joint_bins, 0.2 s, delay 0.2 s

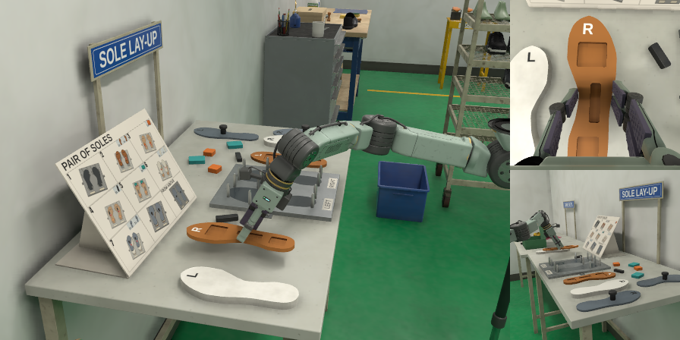R joints -3 100 -84 65 71 -89 -112, 853 370 74, 47 0 -88, -1 -100 0, 54. Torso joints 596. Base. Camera 578 1438 712, 21 -89 -40, -97 -24 1

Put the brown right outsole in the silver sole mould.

153 131 133 150 135 128 125 95 129 128 128 128
